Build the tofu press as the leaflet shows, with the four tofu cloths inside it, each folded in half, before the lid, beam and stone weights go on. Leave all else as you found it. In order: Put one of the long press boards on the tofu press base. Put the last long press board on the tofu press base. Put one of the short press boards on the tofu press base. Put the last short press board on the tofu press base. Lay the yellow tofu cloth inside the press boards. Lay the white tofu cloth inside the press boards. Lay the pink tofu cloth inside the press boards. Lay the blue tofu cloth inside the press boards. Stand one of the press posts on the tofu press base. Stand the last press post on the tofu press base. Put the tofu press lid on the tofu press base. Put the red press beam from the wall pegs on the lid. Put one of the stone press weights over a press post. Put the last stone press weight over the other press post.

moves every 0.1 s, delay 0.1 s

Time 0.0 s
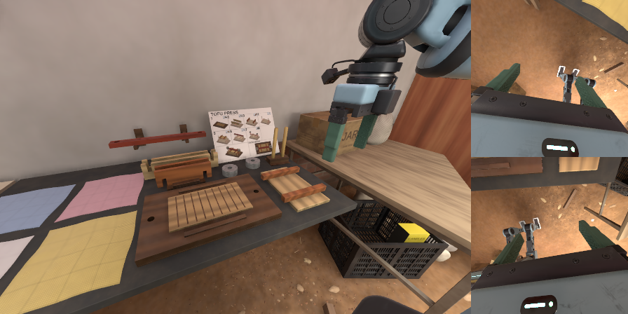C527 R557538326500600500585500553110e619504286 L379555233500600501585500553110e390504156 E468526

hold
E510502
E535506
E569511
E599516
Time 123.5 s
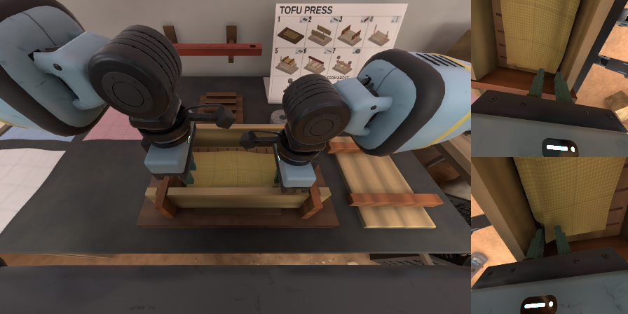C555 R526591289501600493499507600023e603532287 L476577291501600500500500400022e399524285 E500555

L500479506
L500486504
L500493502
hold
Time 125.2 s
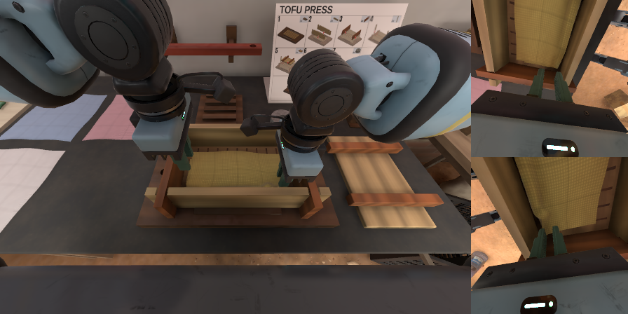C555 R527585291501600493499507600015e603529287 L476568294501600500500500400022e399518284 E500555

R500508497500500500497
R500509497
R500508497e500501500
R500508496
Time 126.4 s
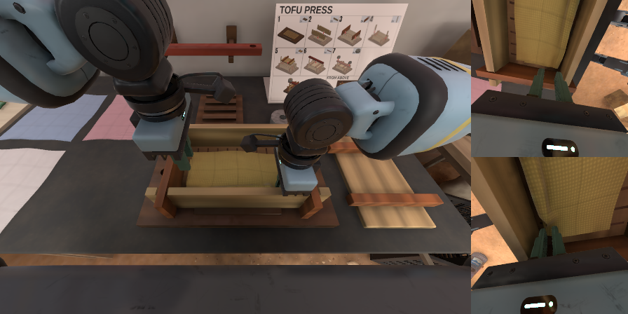C555 R527592287501600493499507600012e603533287 L476568294501600500500500400022e399518284 E500555

R500484501
R500482501
R500482501
R500482501500500500503
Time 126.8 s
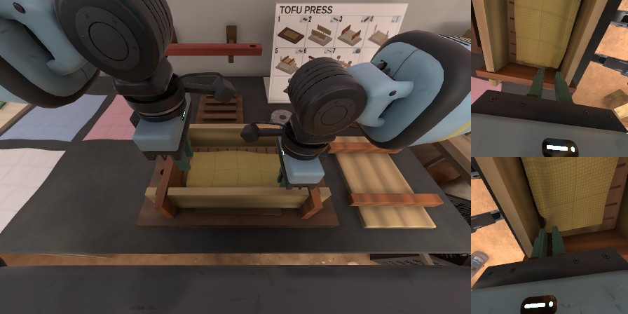C555 R527585288501600493499507600012e603530286 L476568294501600500500500400022e399518284 E500555

R500481502501500500500
R499480504502500500505e499485498 Le500500500
R498478506503500500500
R498476508504500500503
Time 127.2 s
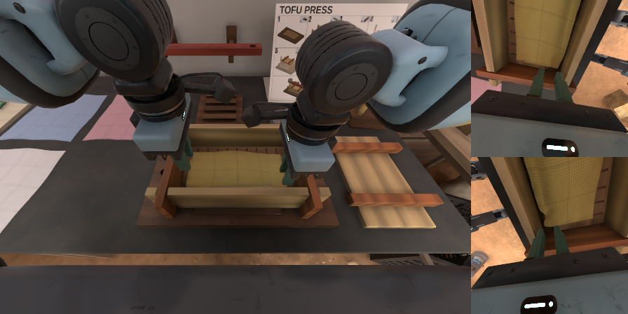C555 R526576289501600495499505600020e603525286 L476568294501600500500500400022e399518284 E500555

R499480508504500500500
R500486505
R500493502501500500500
R500498501
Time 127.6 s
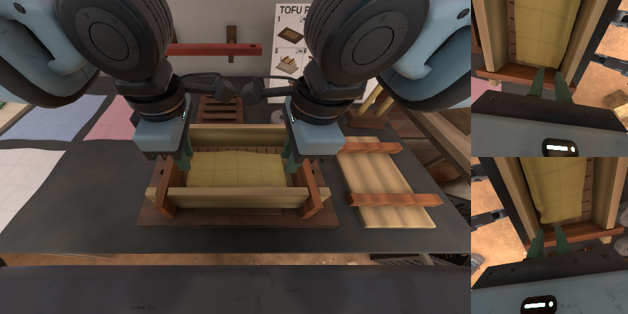C555 R526569292500600500499500600023e602520285 L476569294501600500500500400022e399518284 E500555

hold
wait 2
R500500500 B500502500
B500504500
B500507500
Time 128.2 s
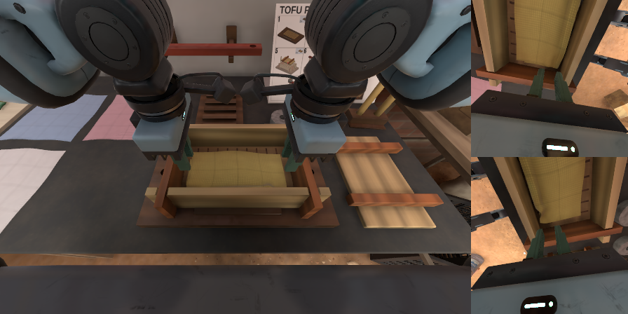C555 R526569292500600500499500600023e602520285 L476568294501600500500500400022e399518284 E500555

B500509500
B500511500
B500513500
B500516500
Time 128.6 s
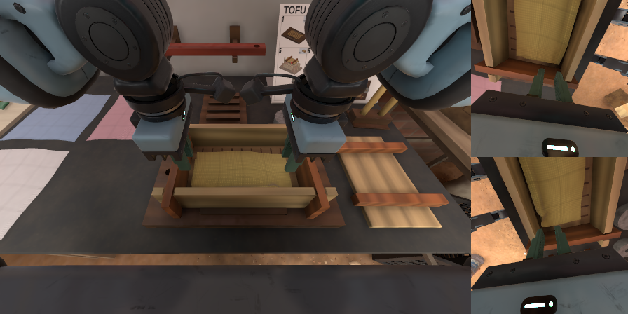C555 R526569292500600500499500600023e602520285 L476568294501600500500500400022e399518284 E500555

B500518499
B500520499
B500522500
B500524500
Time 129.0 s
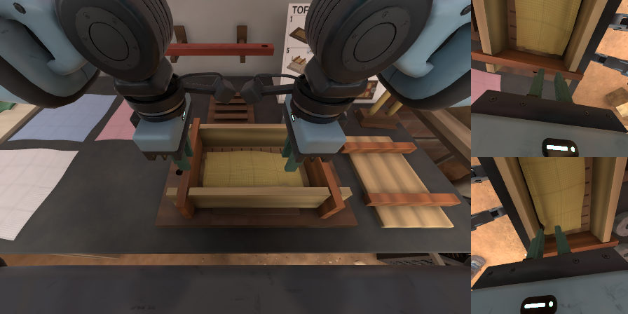C555 R526569292500600500499500600023e602520285 L476568294501600500500500400022e399518284 E500555

B500525500
B500527500
B500529500
B500531499
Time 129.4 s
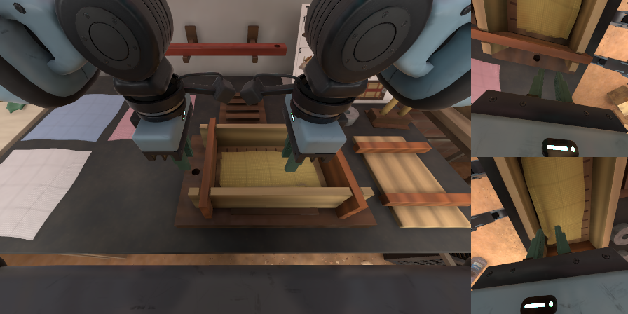C555 R526569292500600500499500600023e602520285 L476568294501600500500500400022e399518284 E500555

B500532499
B499533499
B499534500
B500536500
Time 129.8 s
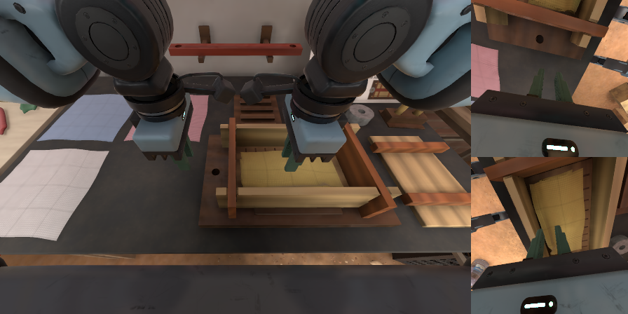C555 R526569292500600500499500600023e602520285 L476569294501600500500500400022e399518284 E500555

B500537500
B500538499
B500538499
B500539499
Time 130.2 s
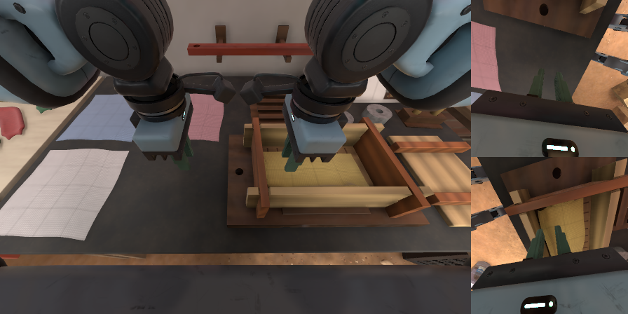C555 R526569292500600500499500600023e602520285 L476569294501600500500500400022e399518284 E500555

B500540500
B500540500
B500540500
B500540499
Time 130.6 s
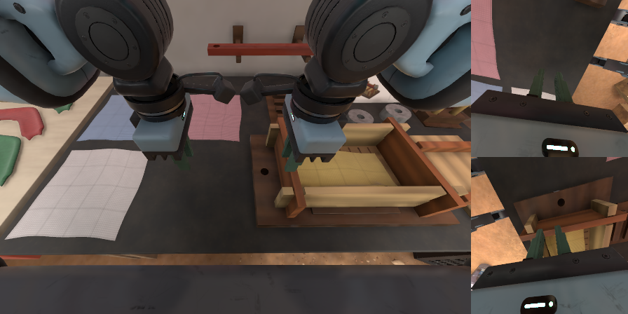C555 R526569292500600500499500600023e603520285 L476569294501600500500500400022e399518284 E500555

B500540499
B500540499
B500540500
B499539500
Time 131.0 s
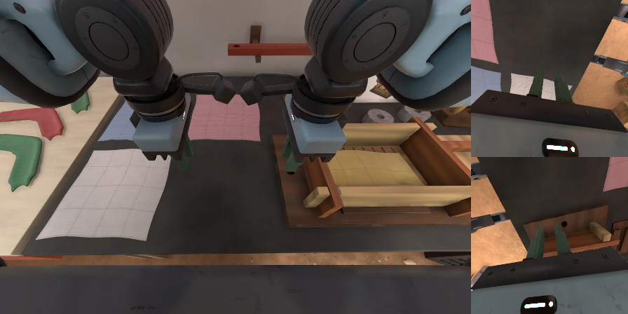C555 R526569292500600500499500600023e602520285 L476569294501600500500500400022e399518284 E500555

B499539499
B500538499
B500537500
B500537500
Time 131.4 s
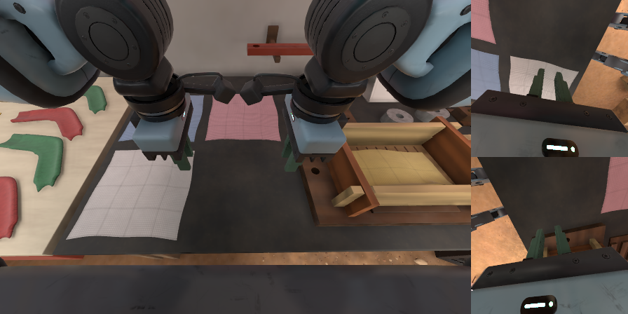C555 R526569292500600500499500600023e603520285 L476568294501600500500500400022e399518285 E500555

B500536499
B500534499
B500533500
B500532500
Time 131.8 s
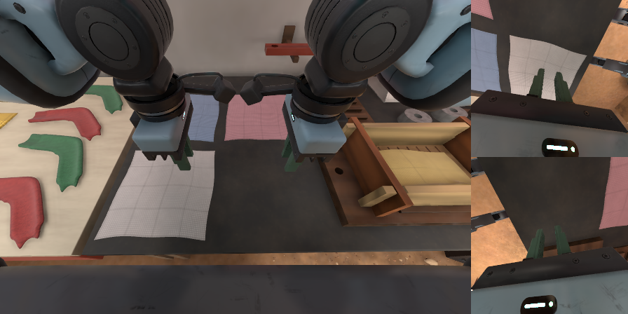C555 R526569292500600500499500600023e603520285 L476569294501600500500500400022e399518284 E500555

B500530499
B500528499
B500527500
B500525500
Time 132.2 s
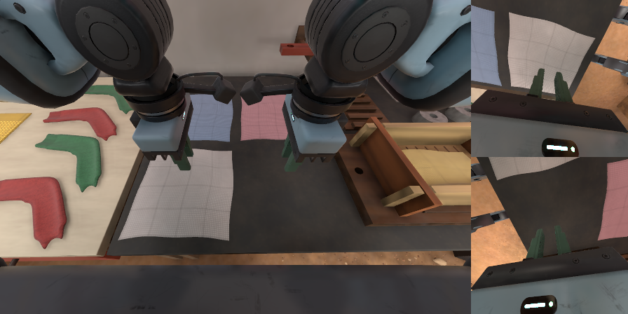C555 R526569292500600500499500600023e603520285 L476569294501600500500500400022e399518284 E500555

B500523500
B500521500
B500520500
B500518499
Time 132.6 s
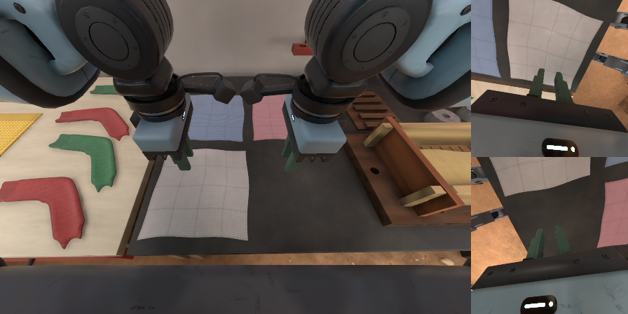C555 R526569292500600500499500600023e602520285 L476569294501600500500500400022e399518284 E500555

B500515499
B500513500
B500511500
B500508500
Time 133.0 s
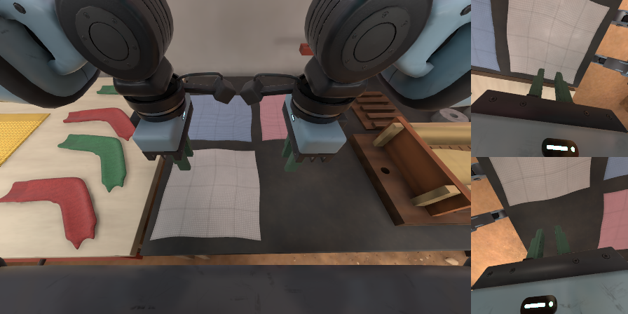C555 R526569292500600500499500600023e602520285 L476569294501600500500500400022e399518284 E500555

B500506500
B500504500
hold
hold
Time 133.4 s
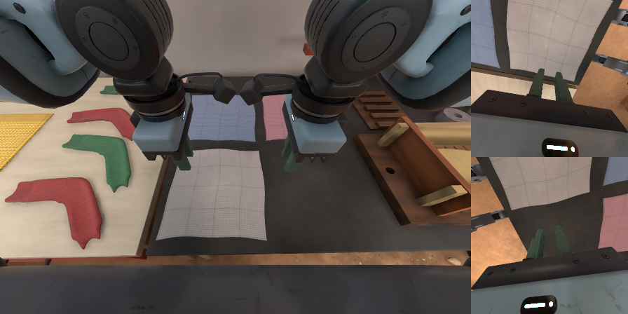C555 R526569292500600500499500600023e602520285 L476569294501600500500500400022e399518284 E500555

hold
R497504500500500500503 L497504500500500500503
R492509500500500500509 L492509500500500500509
R486515500 L486515500
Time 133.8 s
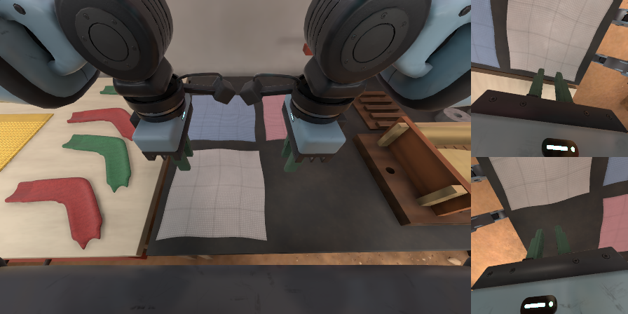C555 R526569292500600500499500600026e602520285 L475569294501600500500500400025e398519284 E500555

R482520500500501500509 L482520501500501500509
R478525499 L479525501
R477528499500500500504 L478529501500501500504
R482527499 L482527501
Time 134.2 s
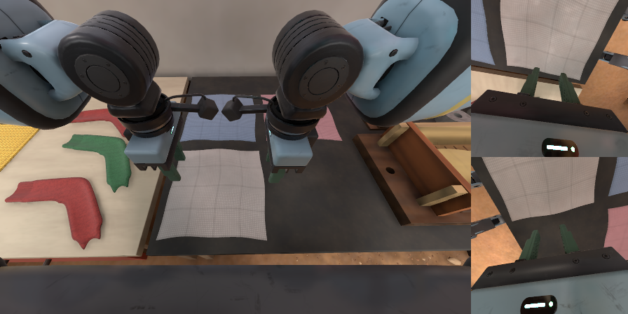C555 R518578292501600500500500600041e595524289 L468578294501600500499500400040e392525282 E500555

R488524500e489509506 L487524500e489511493
R493522500 L493523500e495509497
R497522500 L497522500e496511499
R498523500 L498522500e498512500
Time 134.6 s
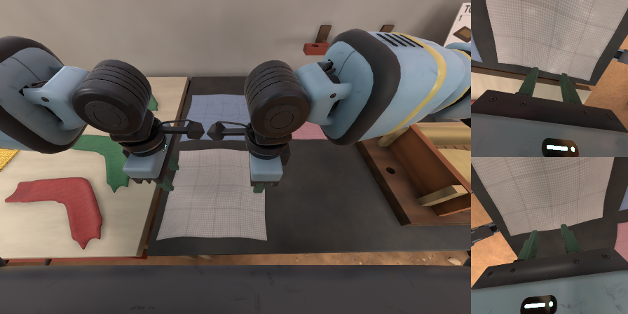C555 R512588292501600500500500600045e589529293 L462589294501600500499500400044e386530279 E500555

R500523500 L499522500e501509501
R500519500 L500519500e500509501
R500515500 L501514500
R500510500501501500500 L500510500
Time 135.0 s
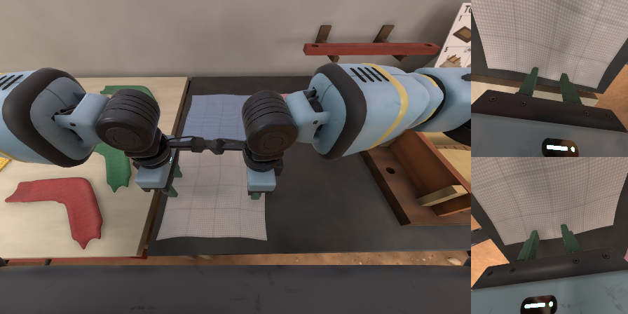C555 R512598292500600500500500600045e588534293 L462598294501600500499500400044e386535279 E500555

R500507500 L500506501
R500505500500500500500 L500505500
R500505500 L500505500
L500503500
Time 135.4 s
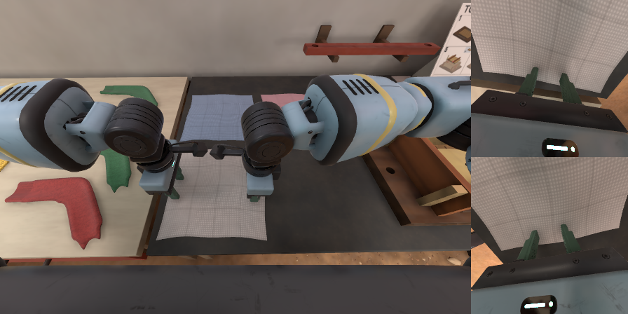C555 R512602292501600500501500600045e588536293 L462601294501600500499500400044e386537279 E500555

hold
hold
R500501500500500500495 L500502500500500500496
hold
L500502500499500500497
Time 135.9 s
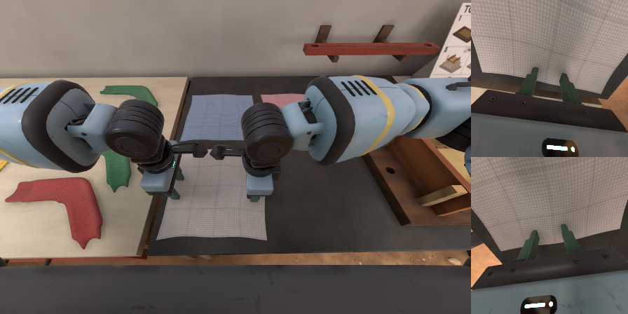C555 R512602292501600500501500600040e588536294 L462602294500600501499501400040e386537279 E500555

hold
R500501501500500500495 L500502500500500500497
hold
R500501501500500500497 L500502499500500500497
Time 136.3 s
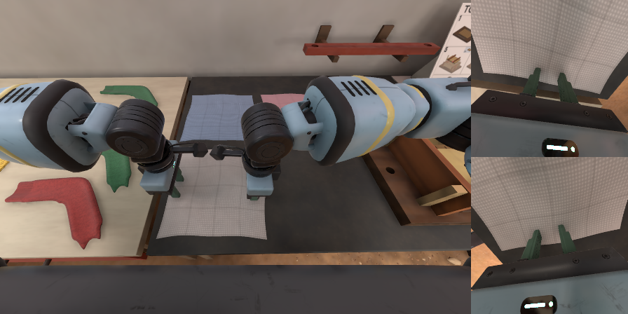C555 R512602292501600500501500600035e588536294 L462602295500600500499500400035e386537279 E500555

hold
R500501501501500500497 L500502500499500500496
hold
R500501500500500500497
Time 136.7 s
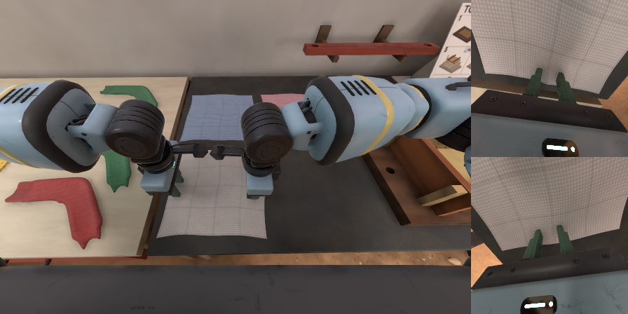C555 R512602292501600500500500600030e588536294 L462602294500600500499500400030e386537279 E500555

hold
R500501501500500500497 L500502499500500500495
hold
L500502499499500500497
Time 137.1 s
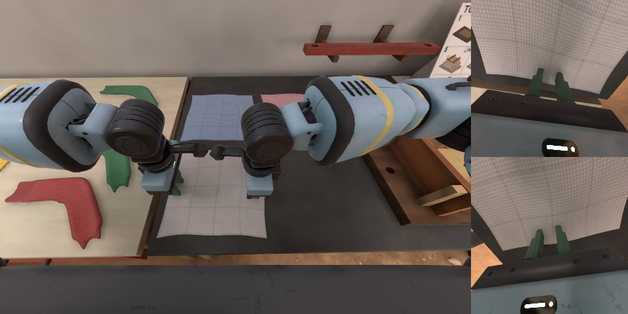C555 R512602292501600500500500600025e588536294 L462602295500600500499500400025e387537279 E500555

hold
R501501501500500500495 L500502499500500500497
hold
R500501500500501500497 L500502499499500500497
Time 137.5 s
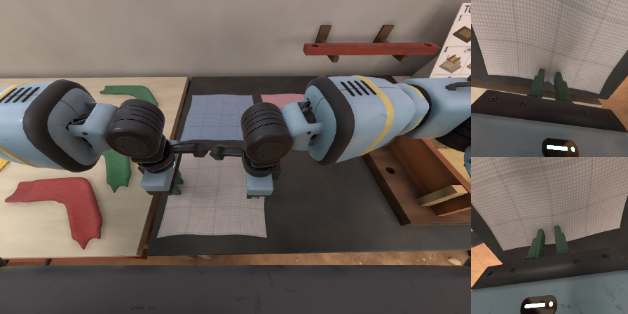C555 R512602292501600500500500600020e588536294 L462602295500600501499501400020e387537279 E500555

hold
R500501500500500500497 L500502500500500500496
hold
hold
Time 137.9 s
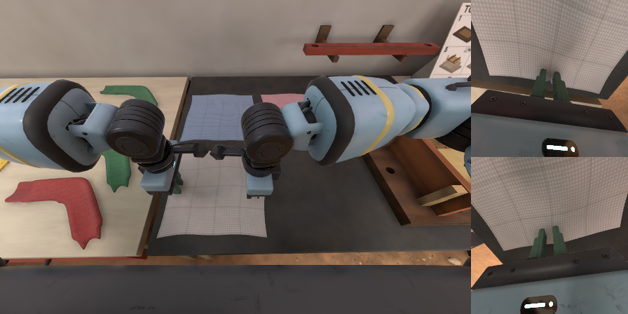C555 R512602292501600500501500600015e588537294 L462602295500600501499501400015e387537279 E500555

hold
R500501501500500500493 L500502499499500500493
R500501501500500500493 L500502499499500500493
R500501500500500500495
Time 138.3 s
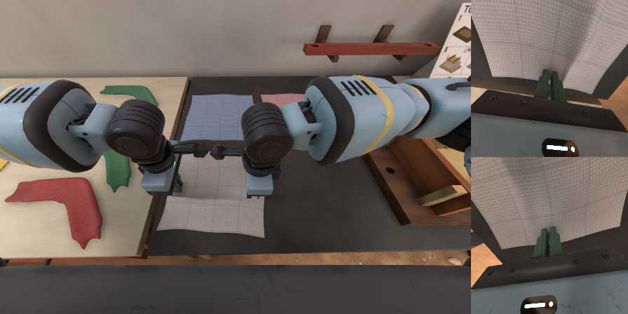C555 R512602292501600500501500600005e588537294 L462602294500600500499500400007e387537280 E500555

hold
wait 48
R500499500
R500497500
R500496500
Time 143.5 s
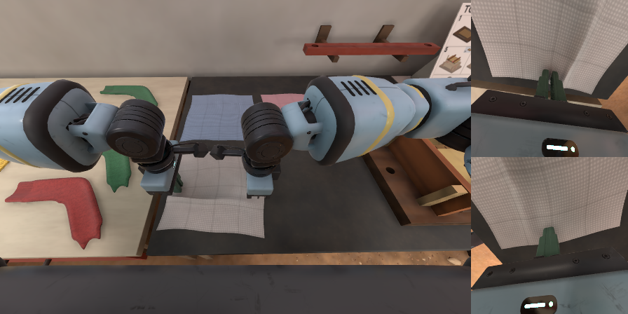C555 R512602292501600500501500600000e588536294 L462602294500600500499500400007e387537280 E500555

R500497500
R500498500
hold
hold
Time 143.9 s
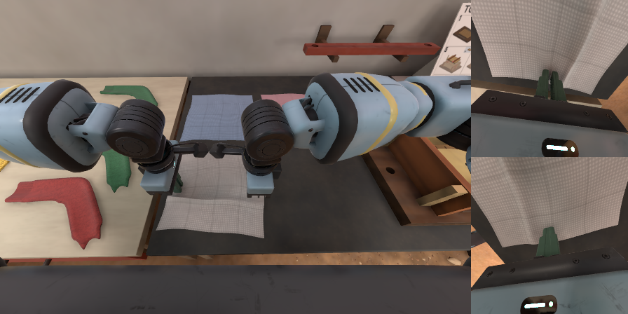C555 R512601292501600500501500600000e588536293 L462602294500600500499500400006e387537280 E500555

hold
R500501502500500500522
R500501503500500500540
R500501503500500500540
R500501503500500500530
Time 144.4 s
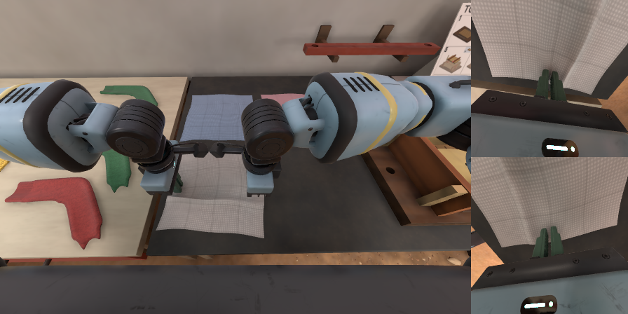C555 R512601292501600500501500600015e588536293 L462602294500600500499500400006e387537279 E500555

hold
hold
hold
L499502499500500499538
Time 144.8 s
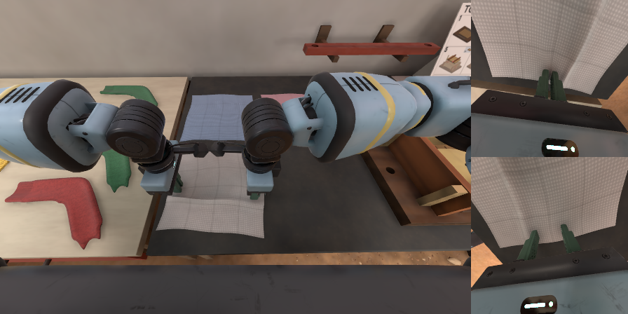C555 R512601293501600500501500600045e588536293 L462602294500600500499500400006e387537279 E500555

hold
hold
L500502500
hold
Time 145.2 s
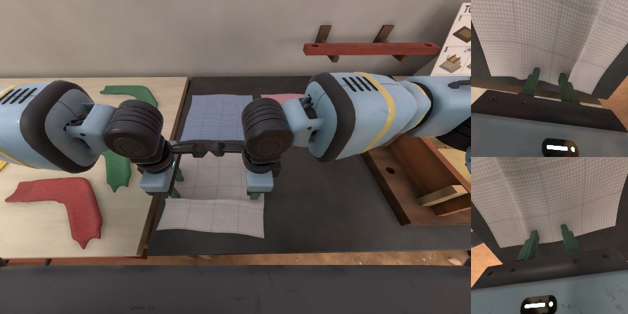C555 R512601293501600500501500600045e588536293 L462602294501600501499501400044e386537279 E500555

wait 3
R500502500
R500504500
R500505500 L500503500
R500504500
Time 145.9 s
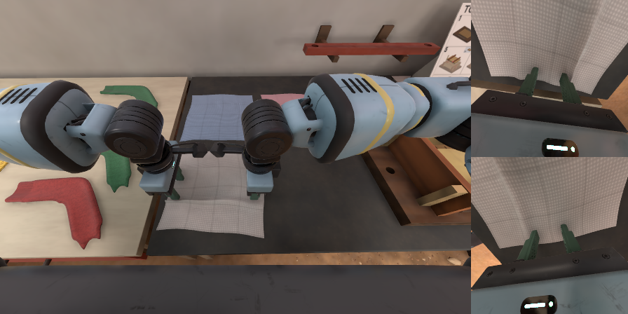C555 R512602293501600500501500600045e588537294 L462602294501600500499500400044e386537279 E500555

hold
R500503500
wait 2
R500503500500500500492 L500504500499500500493
hold
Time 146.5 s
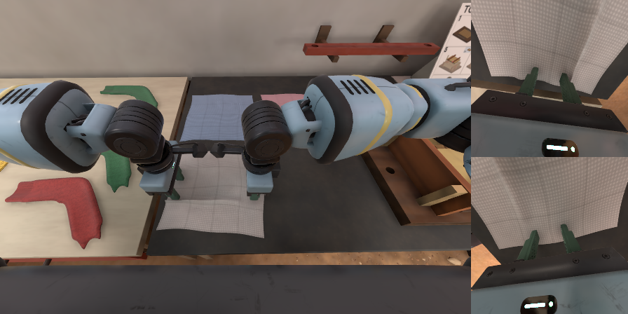C555 R512602293501600500501500600045e588537294 L462602294501600501499501400044e386538279 E500555

hold
L500503499500500500497
R500503501501500500490 L500503499500500500490
L500504500499500500500
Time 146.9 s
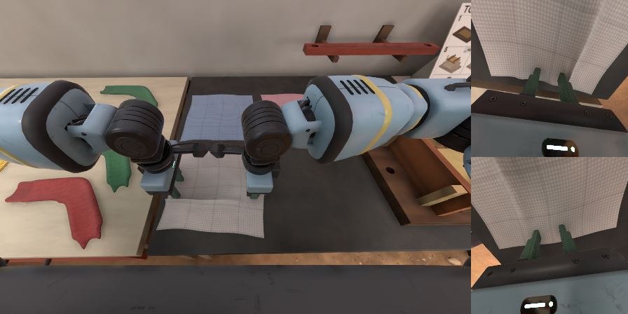C555 R512602293501600500501500600038e588537294 L462602295501600501499501400035e386537279 E500555

R500503501
hold
R500503501500500500492 L500503500500500500492
hold
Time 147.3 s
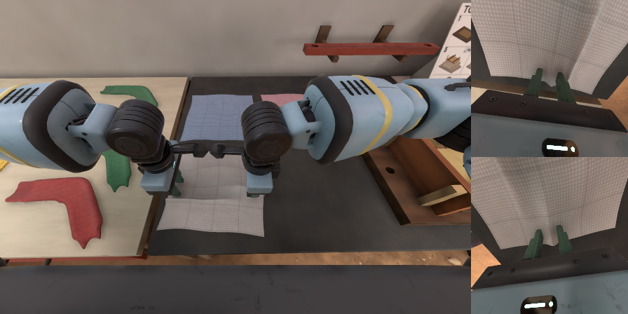C555 R512602293501600500501500600028e588537294 L462602295501600500499500400028e386538280 E500555

hold
hold
R500503501500500500492 L500503500499500500492
hold
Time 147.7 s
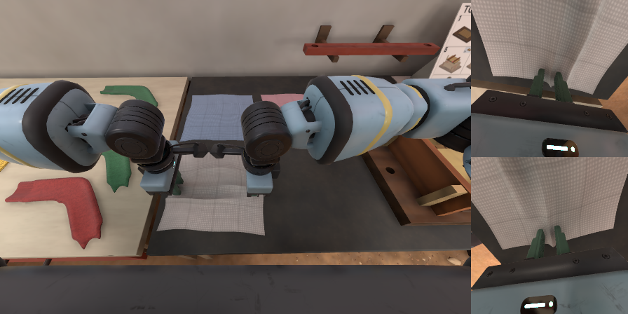C555 R512602293501600500500500600015e588537294 L462602295501600501499501400015e386537280 E500555

hold
hold
R500503501500500500493 L500503499500500500493
R500503501500500500493 L500503499500500500493
hold
